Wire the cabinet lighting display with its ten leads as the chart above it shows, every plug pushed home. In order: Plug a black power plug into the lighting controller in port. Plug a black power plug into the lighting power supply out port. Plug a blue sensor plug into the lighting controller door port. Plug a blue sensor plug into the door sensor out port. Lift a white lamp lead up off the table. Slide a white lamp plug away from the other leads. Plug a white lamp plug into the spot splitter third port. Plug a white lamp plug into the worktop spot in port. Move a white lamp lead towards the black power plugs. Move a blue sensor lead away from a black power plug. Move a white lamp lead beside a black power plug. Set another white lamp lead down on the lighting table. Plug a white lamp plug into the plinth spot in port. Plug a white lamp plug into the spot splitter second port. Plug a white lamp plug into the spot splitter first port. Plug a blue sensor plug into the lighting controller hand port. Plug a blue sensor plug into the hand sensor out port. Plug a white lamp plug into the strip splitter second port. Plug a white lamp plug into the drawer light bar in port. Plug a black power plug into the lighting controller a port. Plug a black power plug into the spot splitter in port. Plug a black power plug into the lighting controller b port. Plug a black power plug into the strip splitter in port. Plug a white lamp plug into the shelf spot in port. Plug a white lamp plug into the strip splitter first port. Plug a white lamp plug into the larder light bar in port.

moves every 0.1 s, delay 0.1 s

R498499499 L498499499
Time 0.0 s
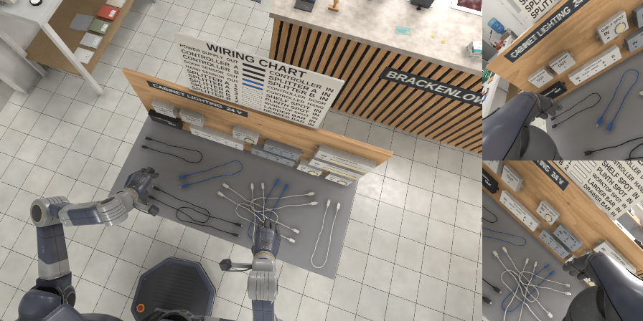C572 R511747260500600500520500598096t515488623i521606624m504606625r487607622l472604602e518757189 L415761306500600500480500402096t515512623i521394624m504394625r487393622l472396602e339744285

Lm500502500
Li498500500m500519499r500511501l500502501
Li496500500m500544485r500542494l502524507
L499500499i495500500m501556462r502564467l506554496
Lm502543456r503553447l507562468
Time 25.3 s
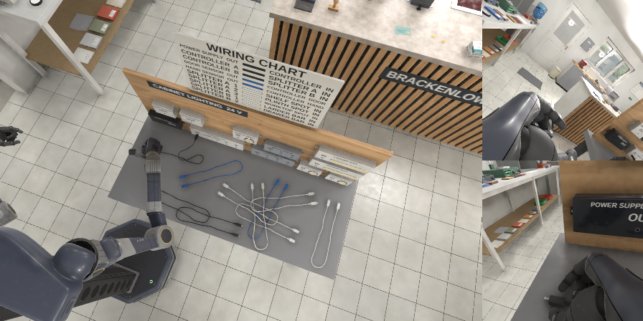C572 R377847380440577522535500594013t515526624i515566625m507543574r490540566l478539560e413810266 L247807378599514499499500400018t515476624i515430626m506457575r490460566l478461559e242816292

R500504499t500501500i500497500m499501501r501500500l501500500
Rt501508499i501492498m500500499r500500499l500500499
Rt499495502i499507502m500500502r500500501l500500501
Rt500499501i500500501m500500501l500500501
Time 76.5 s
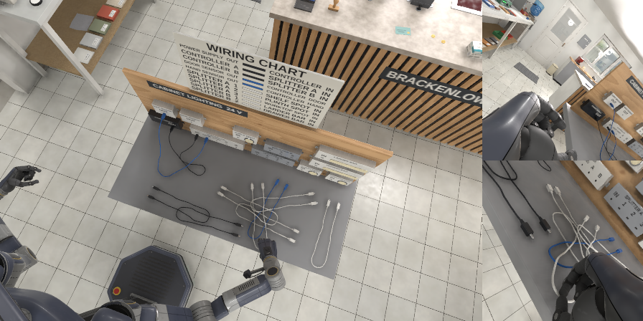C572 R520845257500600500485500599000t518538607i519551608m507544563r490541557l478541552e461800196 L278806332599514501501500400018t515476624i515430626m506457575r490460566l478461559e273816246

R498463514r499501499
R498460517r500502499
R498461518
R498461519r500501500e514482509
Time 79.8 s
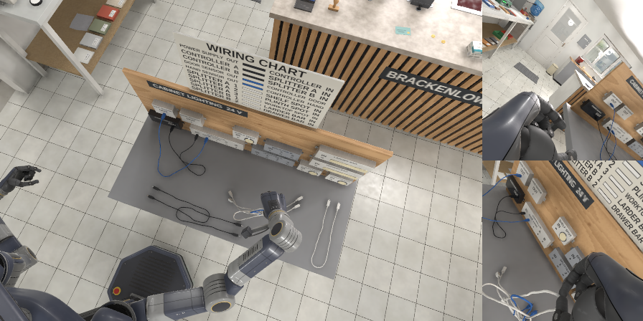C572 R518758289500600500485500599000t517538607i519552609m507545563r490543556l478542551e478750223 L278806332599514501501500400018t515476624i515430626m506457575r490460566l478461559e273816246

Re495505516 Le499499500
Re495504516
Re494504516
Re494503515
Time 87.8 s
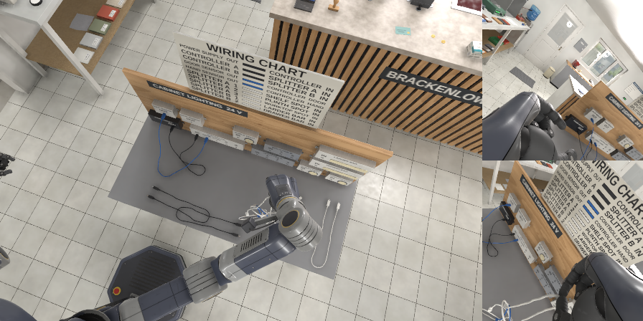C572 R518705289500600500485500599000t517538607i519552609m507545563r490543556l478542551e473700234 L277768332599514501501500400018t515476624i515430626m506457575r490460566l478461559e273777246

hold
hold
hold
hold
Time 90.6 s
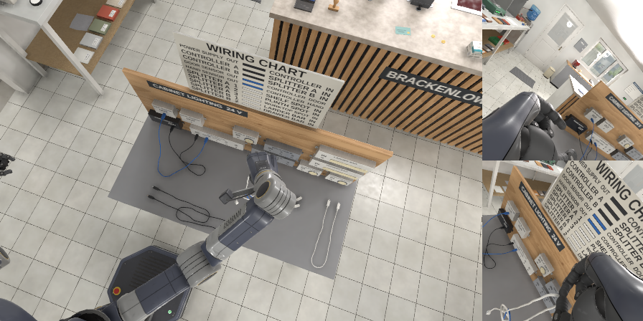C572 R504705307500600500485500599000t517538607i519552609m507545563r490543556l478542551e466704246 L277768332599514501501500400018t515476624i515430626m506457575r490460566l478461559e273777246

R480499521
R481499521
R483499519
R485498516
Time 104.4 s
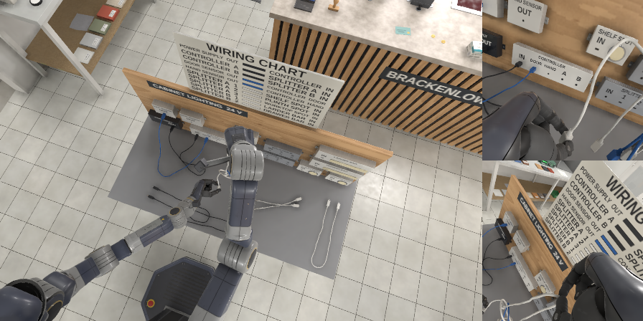C572 R491705323500600500485500599000t517538607i519552609m507545563r490543556l478542551e493714250 L469826322578560516520500402000t515463624i516442625m507455563r490458557l478459551e371781244

L480520500499497506500
L478517501499498506500
L476514503498498506500
L474511504498498506500
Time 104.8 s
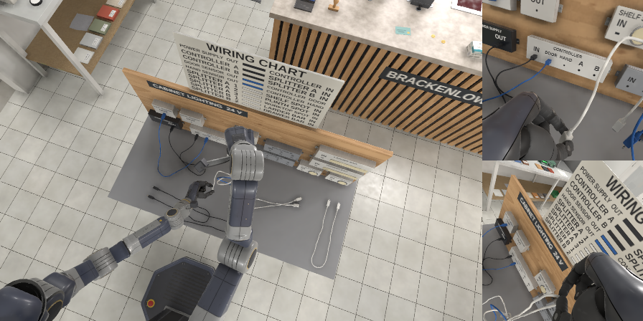C572 R491705323500600500485500599000t517538607i519552609m507545563r490543556l478542551e493714250 L460835323572568517524500403000t515463624i516442625m507455563r490458556l478459551e368782242

L473509505499498506500
L473507506499498506500
L473506506498498506500
L473505506498497506500
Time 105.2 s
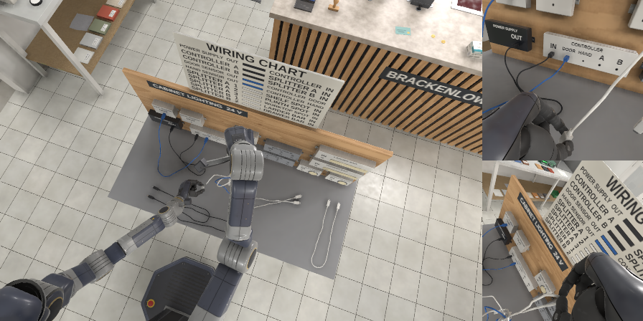C572 R491705323500600500485500599000t517538607i519552609m507545563r490543556l478542551e493714250 L448839326565574518527500404000t515463624i516442625m507455563r490458556l478459551e365783240

L473505506499497506500
L473504506499498506500
L472503506498498506500e492500501
L472502507498498506500
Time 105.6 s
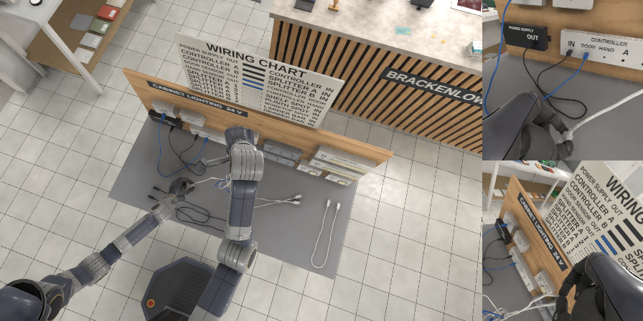C572 R491705323500600500485500599000t517538607i519552609m507545563r490543556l478542551e493714250 L436841329557580518530500405000t515463624i516442625m507455563r490458556l478459551e361783238

L472502508498498505500
L472502507498498505500
L473501507498497506500
L473501507498497506500
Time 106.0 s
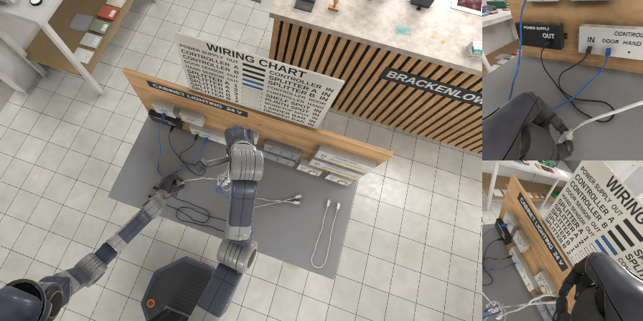C572 R491705323500600500485500599000t517538607i519552609m507545563r490543556l478542551e493714250 L423842333549585517534500406000t515463624i516442625m507455563r490458556l478459551e359784237

L472501508498498506500
L473501507498498506500
L476500507498498505500
L480500505499498504500
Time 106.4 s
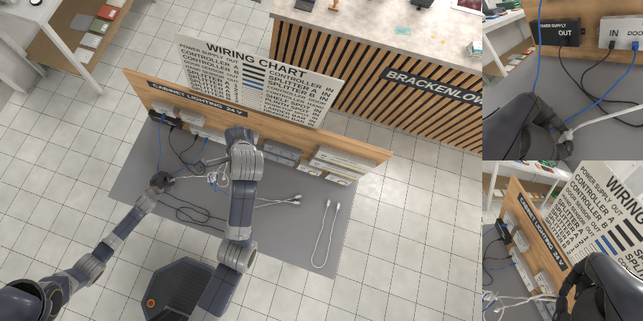C572 R491705323500600500485500599000t517538607i519552609m507545563r490543556l478542551e493714250 L412843336541590516536500407000t515463624i516442625m507455563r490458556l478459551e358783237

L488500503
L495499500500500501500
hold
hold
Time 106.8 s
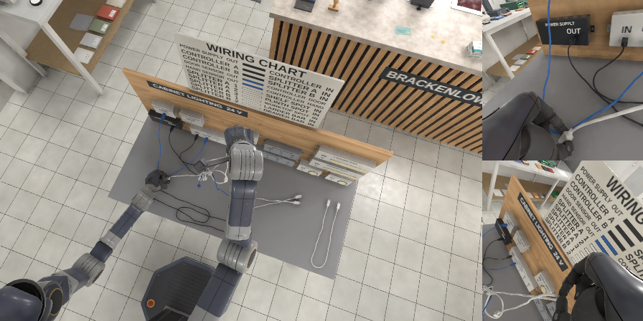C572 R491705323500600500485500599000t517538607i519552609m507545563r490543556l478542551e493714250 L408843337539591516537500407000t515463624i516442625m507455563r490458556l478459551e357783237

hold
Lt504482493r500499500
hold
L500499499
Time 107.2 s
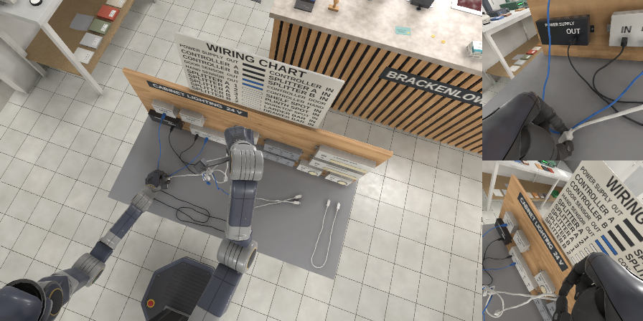C572 R491705323500600500485500599000t517538607i519552609m507545563r490543556l478542551e493714250 L409843337539591516537500407000t515464624i516442625m507455563r490457556l478459551e358783237

hold
hold
hold
hold
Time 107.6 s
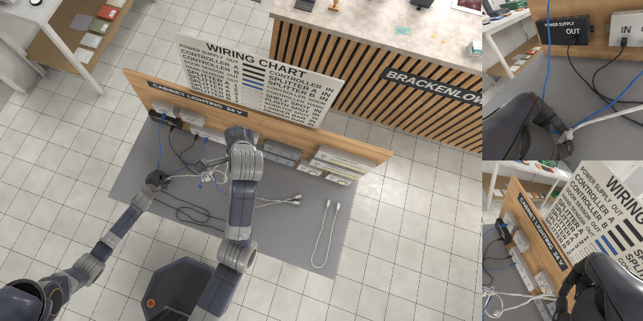C572 R491705323500600500485500599000t517538607i519552609m507545563r490543556l478542551e493714250 L409843337539591516537500407000t515464624i516442625m507455563r490457556l478459551e358783237

hold
hold
hold
hold
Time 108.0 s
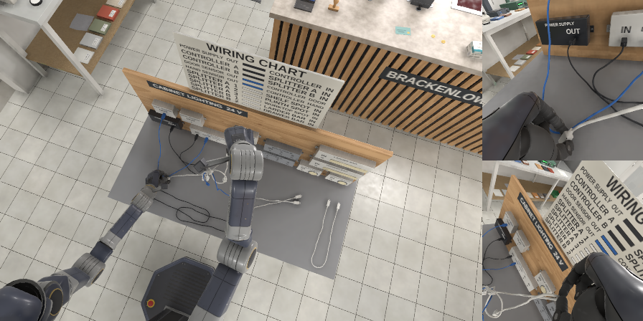C572 R491705323500600500485500599000t517538607i519552609m507545563r490543556l478542551e493714250 L409843337539591516537500407000t515464624i516442625m507455563r490457556l478459551e358783237

hold
hold
hold
hold
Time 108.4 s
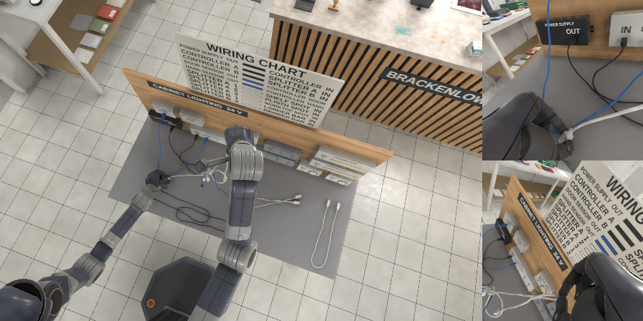C572 R491705323500600500485500599000t517538607i519552609m507545563r490543556l478542551e493714250 L409843337539591516537500407000t515464624i516442625m507455563r490457556l478459551e358783237

hold
hold
hold
hold
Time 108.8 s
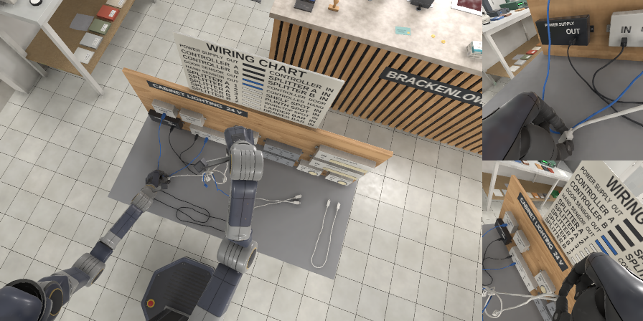C572 R491705323500600500485500599000t517538607i519552609m507545563r490543556l478542551e493714250 L409843337539591516537500407000t515464624i516442625m507455563r490457556l478459551e358783237

hold
hold
hold
hold
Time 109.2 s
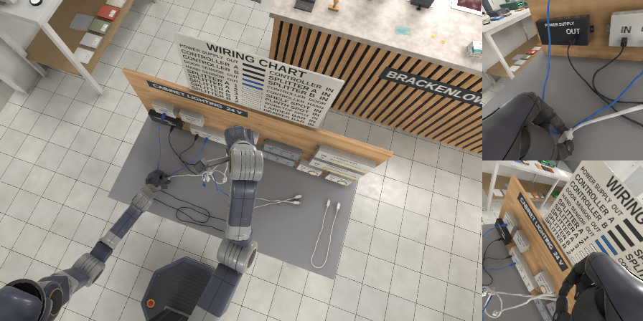C572 R491705323500600500485500599000t517538607i519552609m507545563r490543556l478542551e493714250 L409843337539591516537500407000t515464624i516442625m507455563r490457556l478459551e358783237

hold
hold
hold
hold
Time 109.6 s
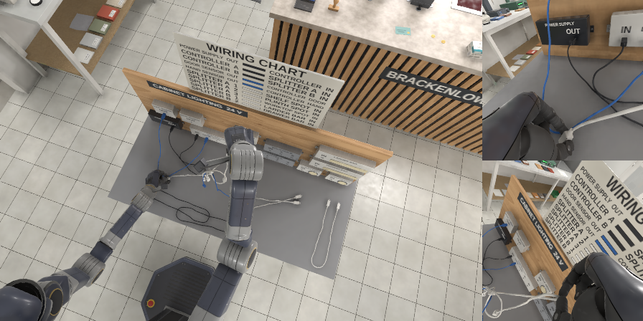C572 R491705323500600500485500599000t517538607i519552609m507545563r490543556l478542551e493714250 L409843337539591516537500407000t516464624i516442625m507455563r490457556l478459551e358783237

hold
hold
hold
hold
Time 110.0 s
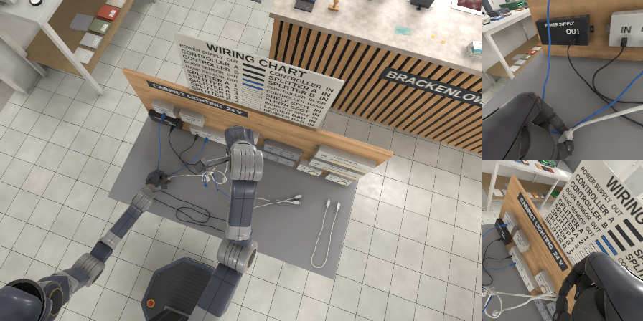C572 R491705323500600500485500599000t517538607i519552609m507545563r490543556l478542551e493714250 L409843337539591516537500407000t516464624i516442625m507455563r490457556l478459551e358783237

hold
Lt503483494i504519492
hold
hold
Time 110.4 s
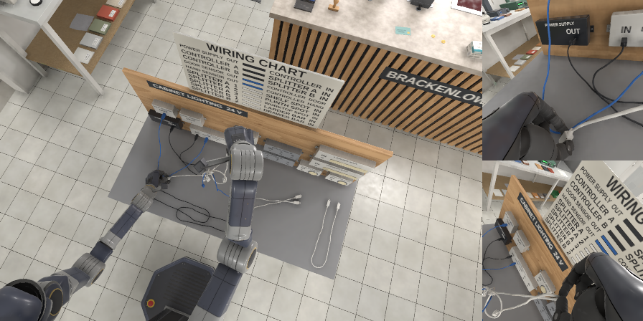C572 R491705323500600500485500599000t517538607i519552609m507545563r490543556l478542551e493714250 L409843337539591516537500407000t515463624i520443625m507455563r490457556l478459551e358783237

hold
hold
Lt505483494i498520491
hold
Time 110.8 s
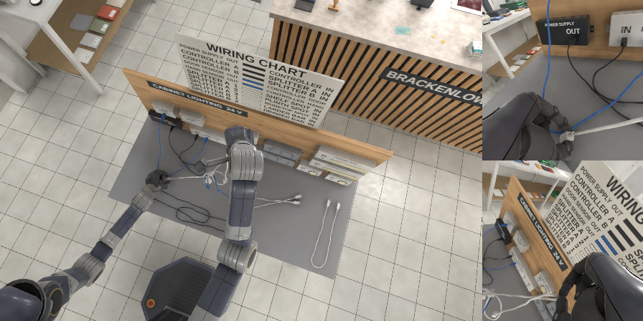C572 R491705323500600500485500599000t517538607i519552609m507545563r490543556l478542551e493714250 L409843337539591516537500407000t514463624i522443625m507455563r490457556l478459551e358783237

hold
Lt507482494
hold
hold
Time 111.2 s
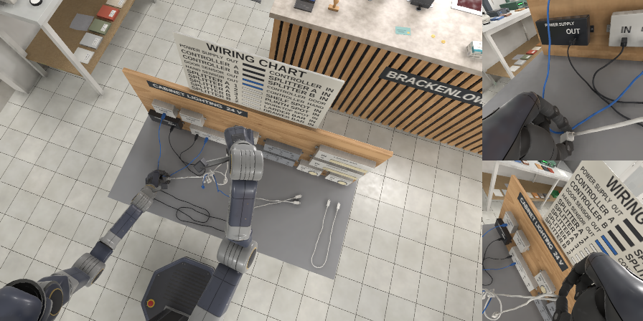C572 R491705323500600500485500599000t517538607i519552609m507545563r490543556l478542551e493714250 L409843337539591516537500407000t515464624i522443625m507455563r490457556l478459551e358783237

hold
Lt507482493
hold
hold
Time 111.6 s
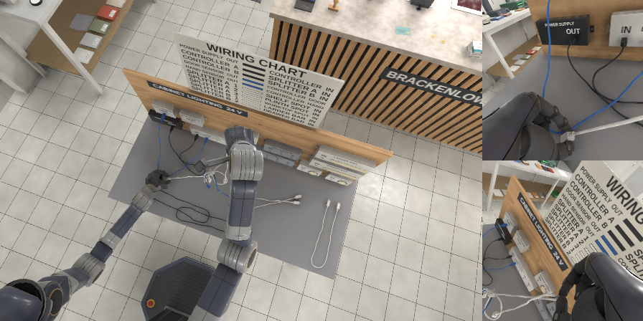C572 R491705323500600500485500599000t517538607i519552609m507545563r490543556l478542551e493714250 L409843337539591516537500407000t516464624i522443625m507455563r490457556l478459551e358783237

Lt507481493
hold
hold
hold
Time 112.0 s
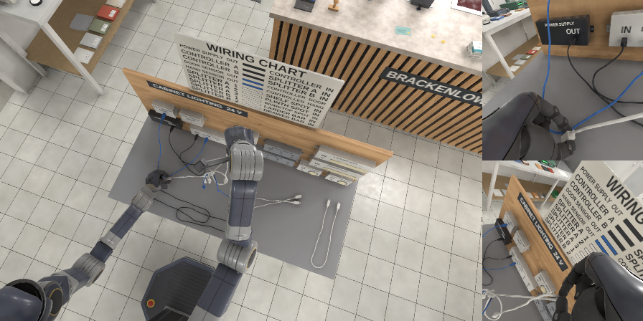C572 R491705323500600500485500599000t517538607i519552609m507545563r490543556l478542551e493714250 L409843337539591516537500407000t518464624i522443625m507455563r490457556l478459551e358783237

hold
hold
hold
hold
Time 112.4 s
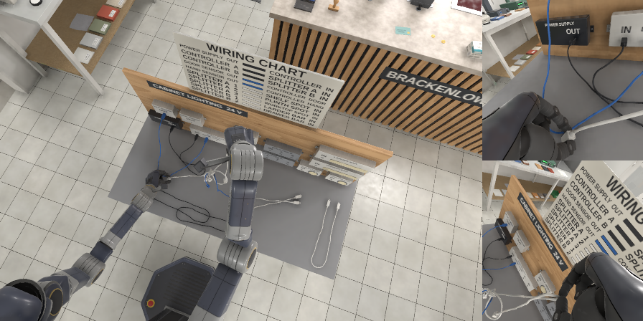C572 R491705323500600500485500599000t517538607i519552609m507545563r490543556l478542551e493714250 L409843337539591516537500407000t518464624i522443625m507455563r490457556l478459551e358783237

hold
hold
hold
hold
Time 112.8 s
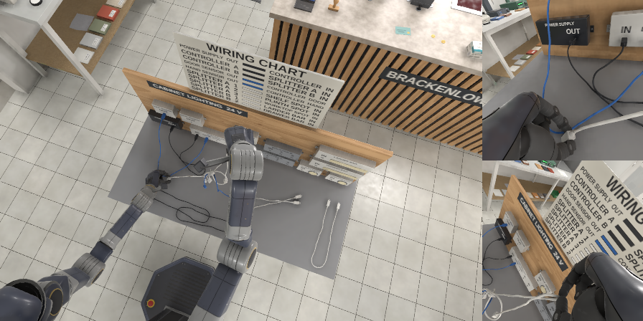C572 R491705323500600500485500599000t517538607i519552609m507545563r490543556l478542551e493714250 L409843337539591516537500407000t518464624i522443625m507455563r490457556l478459551e358783237

hold
hold
hold
hold
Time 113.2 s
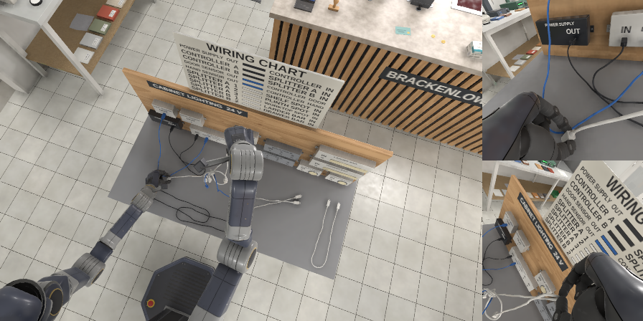C572 R491705323500600500485500599000t517538607i519552609m507545563r490543556l478542551e493714250 L409843337539591516537500407000t518464624i522443625m507455563r490457556l478459551e358783237

hold
hold
hold
hold
